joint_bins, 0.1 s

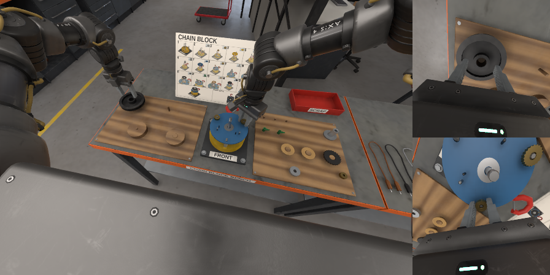R joints 112 2 -129 98 -50 17 -139, 514 -69 103, 0 0 -100, 60 80 0, 24. L joints 100 41 -128 59 -67 22 -72, 599 507 74, -1 0 -100, -3 -100 0, 58. Torso joints 796. Base. Camera 117 14 588, 51 10 -86, 19 -98 0

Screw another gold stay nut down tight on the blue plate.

126 129 132 127 124 127 168 46 128 128 128 128 128 128 128 135 129 128 128 128
